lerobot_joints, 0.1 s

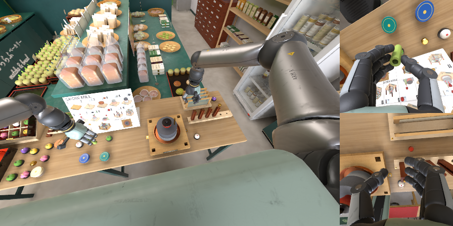R joints 97 31 -124 80 -62 11 -130, 599 -253 189, 0 -1 -100, 0 -100 1, 34, tips 0 -27 145, 23 25 146, 0 25 146, -23 25 146. L joints 94 69 -116 108 -68 -1 9, 438 387 187, -3 -6 -100, 48 87 -7, 17, tips 0 17 144, 23 -13 146, 0 -18 147, -23 -11 146. Torso joints 929. Base. Camera 126 -13 803, 54 -11 -83, -19 -98 0
{"right_j1.pos": 97.3, "right_j2.pos": 30.9, "right_j3.pos": -124.0, "right_j4.pos": 79.8, "right_j5.pos": -61.5, "right_j6.pos": 10.9, "right_j7.pos": -130.3, "right_grip.pos": 27, "right_thumb_x.pos": 0.0, "right_thumb_y.pos": -26.7, "right_thumb_z.pos": 144.6, "right_index_x.pos": 23.0, "right_index_y.pos": 25.0, "right_index_z.pos": 146.4, "right_middle_x.pos": 0.0, "right_middle_y.pos": 25.4, "right_middle_z.pos": 146.4, "right_ring_x.pos": -23.0, "right_ring_y.pos": 25.0, "right_ring_z.pos": 146.4, "left_j1.pos": 94.5, "left_j2.pos": 68.6, "left_j3.pos": -115.8, "left_j4.pos": 107.6, "left_j5.pos": -68.1, "left_j6.pos": -1.1, "left_j7.pos": 9.0, "left_grip.pos": 14, "left_thumb_x.pos": 0.0, "left_thumb_y.pos": 17.3, "left_thumb_z.pos": 144.3, "left_index_x.pos": 23.0, "left_index_y.pos": -12.8, "left_index_z.pos": 145.7, "left_middle_x.pos": 0.0, "left_middle_y.pos": -17.6, "left_middle_z.pos": 147.2, "left_ring_x.pos": -23.0, "left_ring_y.pos": -10.8, "left_ring_z.pos": 145.6, "t1.pos": 929.2, "forward.pos": 0.0, "left.pos": 0.0, "turn_left.pos": 0.0}

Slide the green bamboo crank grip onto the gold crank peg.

{"right_j1.pos": 97.5, "right_j2.pos": 31.0, "right_j3.pos": -123.9, "right_j4.pos": 79.9, "right_j5.pos": -61.7, "right_j6.pos": 11.0, "right_j7.pos": -130.2, "right_grip.pos": 27, "right_thumb_x.pos": 0.0, "right_thumb_y.pos": -26.8, "right_thumb_z.pos": 144.6, "right_index_x.pos": 23.0, "right_index_y.pos": 25.1, "right_index_z.pos": 146.3, "right_middle_x.pos": 0.0, "right_middle_y.pos": 25.5, "right_middle_z.pos": 146.3, "right_ring_x.pos": -23.0, "right_ring_y.pos": 25.1, "right_ring_z.pos": 146.3, "left_j1.pos": 94.7, "left_j2.pos": 63.0, "left_j3.pos": -113.7, "left_j4.pos": 111.6, "left_j5.pos": -70.1, "left_j6.pos": -1.3, "left_j7.pos": 15.5, "left_grip.pos": 2, "left_thumb_x.pos": 0.0, "left_thumb_y.pos": 14.0, "left_thumb_z.pos": 143.1, "left_index_x.pos": 23.0, "left_index_y.pos": -13.3, "left_index_z.pos": 145.8, "left_middle_x.pos": 0.0, "left_middle_y.pos": -11.2, "left_middle_z.pos": 145.4, "left_ring_x.pos": -23.0, "left_ring_y.pos": -11.3, "left_ring_z.pos": 145.6, "t1.pos": 927.7, "forward.pos": 0.0, "left.pos": 0.0, "turn_left.pos": 0.0}
